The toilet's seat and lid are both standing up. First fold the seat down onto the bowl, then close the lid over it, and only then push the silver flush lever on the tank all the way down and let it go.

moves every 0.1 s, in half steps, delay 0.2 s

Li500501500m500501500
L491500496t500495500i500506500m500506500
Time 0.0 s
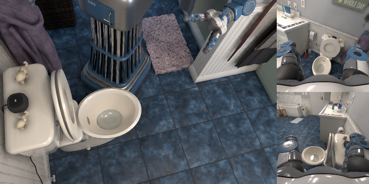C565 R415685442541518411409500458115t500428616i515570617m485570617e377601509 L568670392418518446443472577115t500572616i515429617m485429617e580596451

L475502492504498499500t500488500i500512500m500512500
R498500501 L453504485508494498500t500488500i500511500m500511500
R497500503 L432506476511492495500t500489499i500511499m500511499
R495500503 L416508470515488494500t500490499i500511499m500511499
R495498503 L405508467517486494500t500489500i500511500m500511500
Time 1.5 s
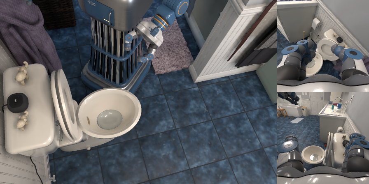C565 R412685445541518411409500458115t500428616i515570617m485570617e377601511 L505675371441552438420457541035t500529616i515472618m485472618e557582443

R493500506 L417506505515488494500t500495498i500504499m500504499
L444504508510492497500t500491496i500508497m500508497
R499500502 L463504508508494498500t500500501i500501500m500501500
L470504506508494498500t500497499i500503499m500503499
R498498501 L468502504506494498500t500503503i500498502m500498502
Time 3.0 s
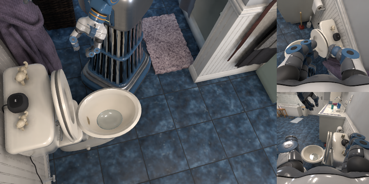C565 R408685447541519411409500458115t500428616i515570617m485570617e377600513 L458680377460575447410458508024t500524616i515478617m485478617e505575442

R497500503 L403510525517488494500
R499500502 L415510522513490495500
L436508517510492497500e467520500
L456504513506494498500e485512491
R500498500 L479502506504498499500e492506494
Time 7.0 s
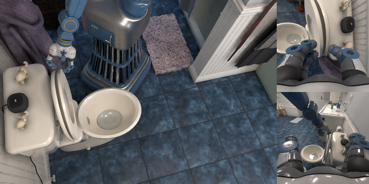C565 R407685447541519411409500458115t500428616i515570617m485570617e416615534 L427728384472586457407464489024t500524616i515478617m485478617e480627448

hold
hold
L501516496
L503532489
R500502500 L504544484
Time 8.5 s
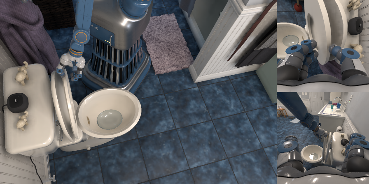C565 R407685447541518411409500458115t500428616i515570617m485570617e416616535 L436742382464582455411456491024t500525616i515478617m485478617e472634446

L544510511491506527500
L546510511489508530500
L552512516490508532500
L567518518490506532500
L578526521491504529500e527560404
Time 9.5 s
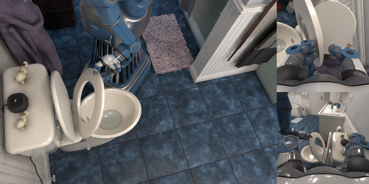C565 R407685447541518411409500458115t500428616i515570617m485570617e416616535 L472756392432551448439421503023t500524616i515478618m485478618e476655420

L579568519505492505500e576590433
L575572520505492505500e611584436
L573576518505492505500m500499500e625578447
L570580517507492504500e611580465
L566582514507492504500e582586483
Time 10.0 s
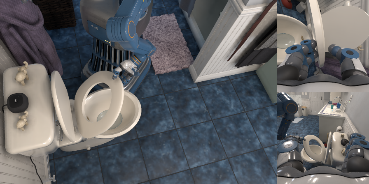C565 R407685447541519411409500458115t500428616i515570617m485570617e416616535 L494775397434550444443418494024t500524616i515477618m485477618e494681401

L559588514507494504500i500500499m500501499e579588494
L555590513507494504500t500502500i500499499m500499499e579582502
L548592510510494506500i500499499e567582512
L544596509510496506500e548584518
L539598508509496504500e540584525
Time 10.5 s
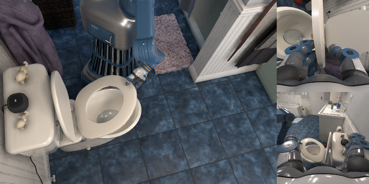C565 R407685447541519411409500458115t500428616i515570617m485570617e416616535 L512799401435551443448416484026t500524616i515475617m485475617e521705396

L535598507509496504500e533582531
L528600505509496504500m500502500e527580534
L524602504509496504500e525580541
L519602503509496504500i500503500m500503500e525578547
L515596502509498504500e521572550
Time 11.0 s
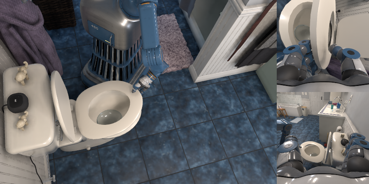C565 R407685447541519411409500458115t500428616i515570617m485570617e416616535 L522831403434552446453415475030t500526616i515473617m485473618e534733407

L511582503509498502500i500504499m500504499e529558548
L512566505507498502500m500505499e533546547
L512548507503498503500i500505499e534540545
L513534509500500506500i500505499e534534543
L512524507499500504500m500504498e527528539
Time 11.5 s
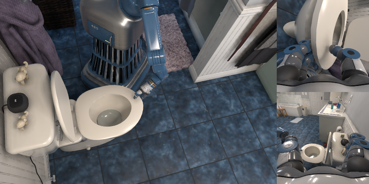C565 R407685447541519411409500458115t500428616i515570617m485570617e416616534 L525852404433552448458415469029t500526616i515474618m485475618e542750421

L508522506499500504500e517522535
L508520508i500497501e514518529
L511516512i500493502m500495502e513512519
L516506514i500490504m500494503e513502511
L521496515i500494502
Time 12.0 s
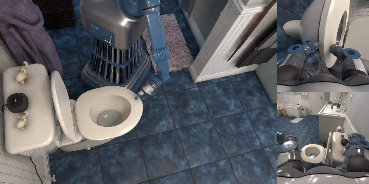C565 R407685447541518411409500458115t500428616i515570617m485570617e416616534 L528857406431549448461413470022t500526616i516482615m485481615e547755429

L515494511499500498500i500497501
hold
Lm500499500
hold
L500496500t500502500i500498500m500497500
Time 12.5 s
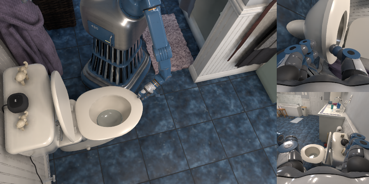C565 R407685447541518411409500458115t500428616i515570617m485570617e416616535 L531857409431550448460413470027t500526616i515476617m485476617e550755430

L502482501t500505500i500495500m500494500
L503466503
L493444506501500498500
L483426505500502494500
L471412499499504490500e480414425
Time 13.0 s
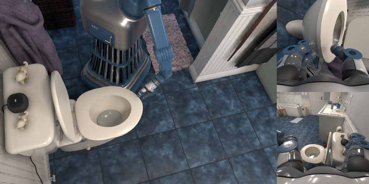C565 R407685447541518411409500458115t500428616i515570617m485570617e416616535 L531849410432551448459414469036t500530616i515472617m485471617e551748423

L460406496500504485500e466406424
L451406494502504485500e462404431
L444410492500504485500e456404441
L442412490500504484500e450406451
L439414489500504484500e444404459
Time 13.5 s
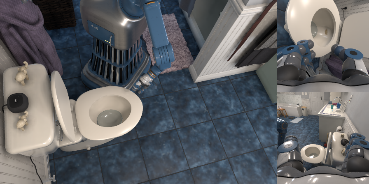C565 R407685447541518411409500458115t500428616i515570617m485570617e416616534 L521827409437559450449420470038t500531616i515471617m485470617e545727407

L437416487500506485500
L435416488500504485500
L432418487500504485500
L432420485502504483500
L432422485502504483500
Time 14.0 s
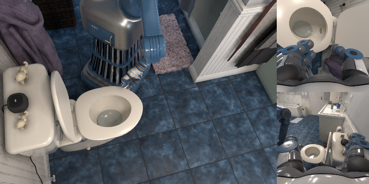C565 R407685447541518411409500458115t500428616i515570617m485570617e416616535 L502801405446569452434430472038t500531616i515471617m485470617e526694396

L432422485500504484500
L430424483500504484500
L430426483500504485500
L441438486501502487500e421408554
L452452490501502489500e386426571
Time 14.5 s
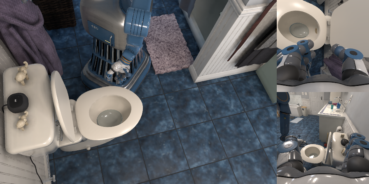C565 R407685447541518411409500458115t500428616i515570617m485570617e416616535 L484781401455577455424441474038t500531616i515471617m485470617e509669400

L456458489499502490500e377438584
L447448485499502488500e390436603
L435436482500502485500e413428618
L425432480500504484500e443432616
L420430479500504484500e464444607
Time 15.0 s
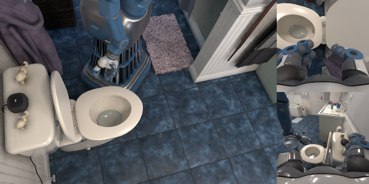C565 R407685447541518411409500458115t500428616i515570617m485570617e416616534 L470767397463582456417450476038t500531616i515471617m485470617e482648421

L420432477500502484500e474456591
L420434477500502484500e487468569
L419438476502504483500e502478541
L419442474501504481500
L416446470499504482500
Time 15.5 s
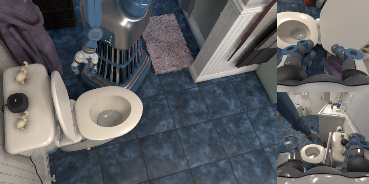C565 R407685447541518411409500458115t500428616i515570617m485570617e416616534 L447748391475587458410463478038t500531616i515471617m485470617e473633447

L413450469500504484500
L415462466500502485500e504524451
L416480464499502488500e485540452
L437506465500502492500e472548464
L464534472
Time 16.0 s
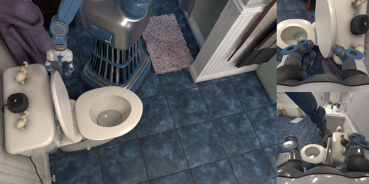C565 R407685447541518411409500458115t500428616i515570617m485570617e416616535 L423735382488590459404478481038t500531616i515471617m485470617e476633442

L486544477
L497540482
L503526489
hold
hold
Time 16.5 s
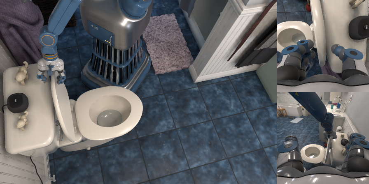C565 R407685447541519411409500458115t500428616i515570617m485570617e416616535 L416744375490591459404481482038t500531616i515471617m485470617e470645434

hold
hold
L516500504499500504500
L534500510498500509500t500499500i500501500
L549500514495500514500m500501500
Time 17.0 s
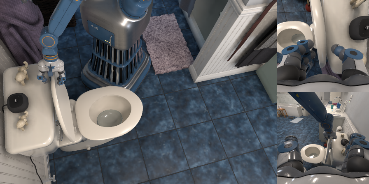C565 R407685447541518411409500458115t500428616i515570617m485570617e416616535 L417744375489591459404480482038t500531616i515471617m485470617e470646433

L565504518496500516500t500499500i500502500m500503500
L582510522496498516500t500497499m500502500
L595518525496498516500t500494498i500504499m500503499
L598522526498496515500t500492497i500505498m500505498e469498549
L597526524498494515500t500493497i500505498
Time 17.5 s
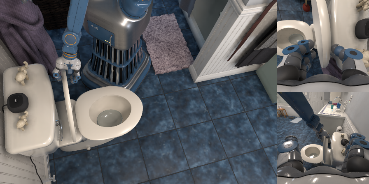C565 R407685447541518411409500458115t500428616i515570617m485570617e416616534 L435746380477587455407467482036t500530616i515472617m485472617e471637442

L597532522498494515500t500494498i500505498m500505498
L595536523499494513500t500497499i500503499m500503499
L593540523499494513500t500505503i500497502m500498502
L591548524498496515500t500506503
L588554522498496515500i500496502
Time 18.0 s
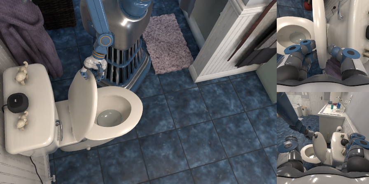C565 R407685447541518411409500458115t500428616i515570617m485570617e416616535 L462755387468582453414454478022t500522613i515477616m485477615e463641448

L584558520500496515500m500498501
L580562521500496515500
L578566521500496516500
L573570518500496516500
L570574517500496516500
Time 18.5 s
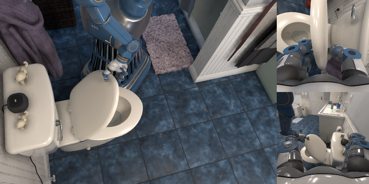C565 R407685447541519411409500458115t500428616i515570617m485570617e416616535 L488773394458576450423441475033t500528616i516473618m485473618e466668421

L566578516502496516500m500501499
Re499500498 L562582515502496514500i499501499e569620449
L557586514500498515500m500502499e575620464
L553588515502498516500e601600466
L549590514502496516500i500502499e626580469
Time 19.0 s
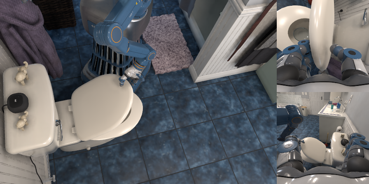C565 R407685447541519411409500458115t500428616i515570617m485570617e416616534 L505793398450570449433432472033t500528616i515472618m485472618e481695405

L544592511502498514500m500503499e609582488
L539594508502498514500i500503499e594584504
L533596508502498514500e591582516
L529596509502498514500e589578526
L525594508504498514500m500503500e586574536
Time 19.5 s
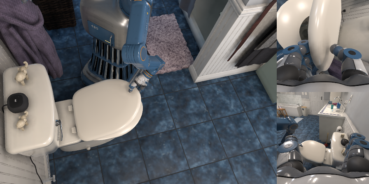C565 R407685447541519411409500458115t500428616i515570617m485570617e417616534 L517819401441562448445423469033t500528616i515472617m485472617e510721401

L520582505503498512500i500503500e578562540
L516564504501500510500m500504500e562552540
L514540505499500511500m499504499e544542536
L514522507497500511500i500503499e539530529
L513514509498500509500i500503499e533522524
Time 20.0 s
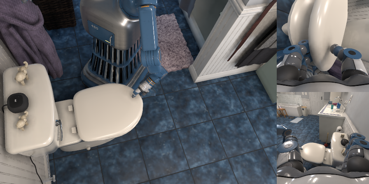C565 R407685447541519411409500458115t500428616i515570617m485570617e416616534 L522842402434555448455416468032t500528616i515473618m485473618e532740411

L513514509499500504500i500503499e525516518
L513512509m500503498e518512514
L513510509i500502499
L513510509
L512508507i500500499e518506512
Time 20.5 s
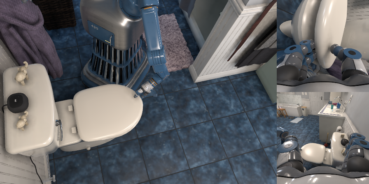C565 R407685447541518411409500458115t500428616i515570617m485570617e416616534 L526846404431550448460413470030t500528616i515476617m484476617e541747417

L510506508i500499500m501500500e521502511
L508504506i500499500m501500500e517502510
L513500509i500499500m501499500
L516498512
L511498510i500499501m500498501
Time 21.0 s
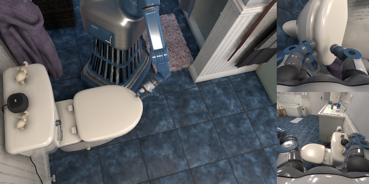C565 R407685447541518411409500458115t500428616i515570617m485570617e416616534 L528848407431550448460413470030t500528616i515475617m485475617e545748421

hold
hold
hold
L499482498
L499464496t500497500i500503500m500503500
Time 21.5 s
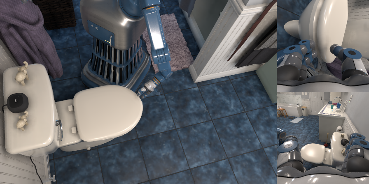C565 R407685447541518411409500458115t500428616i515570617m485570617e416616534 L530848408431550448460413470032t500528616i515474618m485474617e546748421

L488444485498500499500t500495500i500506500m500505500
L475430474496500499500t500495500m500505500
L461424461495500497500t500495500i500506500m500506500e468430442
L450426451t500495500i500506500m500506500e457428445
L442430445496502499500t500495500i500506500m500506500e457426453
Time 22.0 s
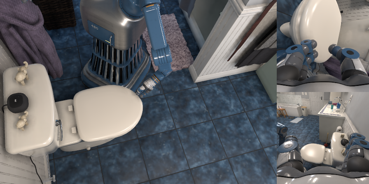C565 R407685447541518411409500458115t500428616i515570617m485570617e416616534 L527834404432550446459413471023t500524616i515478618m485477618e545738413

L439436441495502497500t500494500i500507500m500506500e459428461
L436440438495500497500t500494500i500508502m500506500e454430466
L436442438495500497500t500494500i500508502m500508503e454432473
L434446437496500499500t500494500i500508500m500508502e453436479
L432448437496500499500t500494500i500508498m500508500e450438484
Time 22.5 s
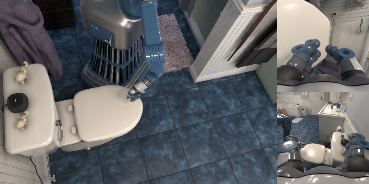C565 R407685447541518411409500458115t500428616i515570617m485570617e416616534 L508815386434550444456414475008t500516616i515486621m485485620e530713399

L431450435495500497500t500494500m500508497
L430452436495500497500t500495497i500505498m500506497
L430454436495500497500t500490493i500509495m500511495
L428456436495500497500t500485488i500515491m500514491
L428458436497500497500m500513492
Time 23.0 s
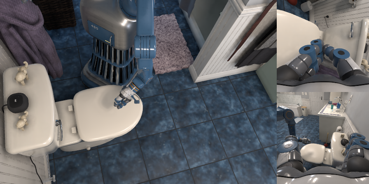C565 R407685447541518411409500458115t500428616i515570617m485570617e416616534 L489801368435549442454414479000t500508615i515495618m485495618e518698396

L426460437497500497500t500500502i500499501m500499501e454462506
Re499500502 L425462435495500497500t500503503m501497502e452470506
L424462437495500497500t500503503i498496502e454478508
L423464435495500497500i498497502m502498501
L422472438497500497500
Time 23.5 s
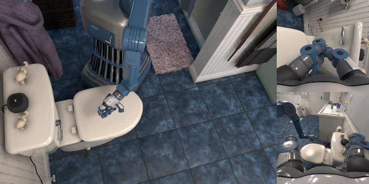C565 R407685447541518411409500458115t500428616i515570617m485570617e417616535 L470791352436548441452414482000t500506614i517497617m483496618e508689397

L420470438495500497500
L418472441495500497500t500501500i498500500m502500500
L417478443t500499499i498501499m501502499
L415482444498500499500
L419488451t500499500
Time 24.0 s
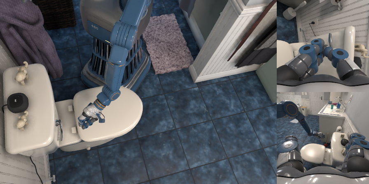C565 R407685447541518411409500458115t500428616i515570617m485570617e416616535 L448783334437548439450415486000t500507615i517495618m484495618e497688399

L425496459
L443502471
L461506483
L482504494
L496502499
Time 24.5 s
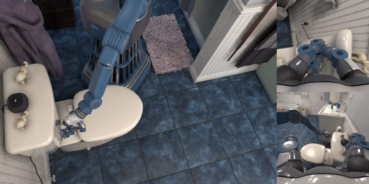C565 R407685447541519411409500458115t500428616i515570617m485570617e416616535 L428782323437548439449415486000t500506615i517495618m483495618e489699402

hold
hold
L501512502
L501524502
L501530502
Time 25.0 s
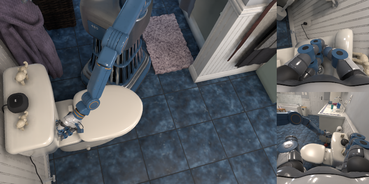C565 R407685447541518411409500458115t500428616i515570617m485570617e416616535 L426783322437548439449415486000t500506615i517495618m483495618e488701402

L501530502t500501500i499500500m501500500
L499532502
L499532502
L499530504i499501500
L500528506
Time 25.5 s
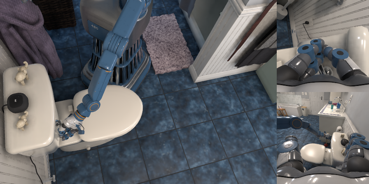C565 R407685447541518411409500458115t500428616i515570617m485570617e416616535 L426790322437548439449415486000t500506615i517495618m484496617e488710404

L499518504
hold
hold
Lt500501501i499499501m499495503
Lt500502501
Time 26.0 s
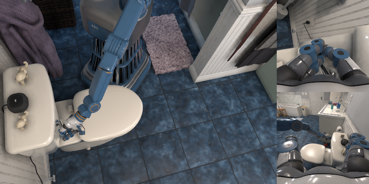C565 R407685448541518411409500458115t500428616i515570617m485570617e416616535 L427793323436547439450415487000t500508615i517495618m485499616e489715405

Lm499494503
L497508505
L499492502m498494503
L500476500
L502458499m498495502
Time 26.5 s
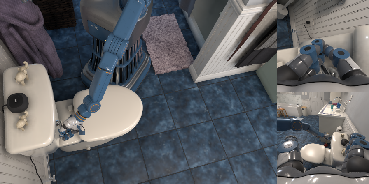C565 R407685447541518411409500458115t500428616i515570617m485570617e416616535 L427793323437547439450415486000t500509616i516495618m485498617e489715405

L509450504
L526448512e501420489
L547448521t500503501i499497501m500494502
L566446532t500521507i499478507m501476508
L581448541t500547506i499452506m501450506
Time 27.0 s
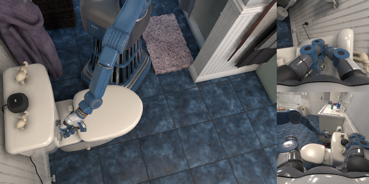C565 R407685447541518411409500458115t500428616i515570617m485570617e416616535 L431781324437548439449415486000t500509616i516495618m482496618e489699402

L586452544t500557499i499438499m501437499
L588456543i500452495m501450495
L583460542t500528492i500470493m501469493
L572466537i500484494
L555476527i500487494m501488495
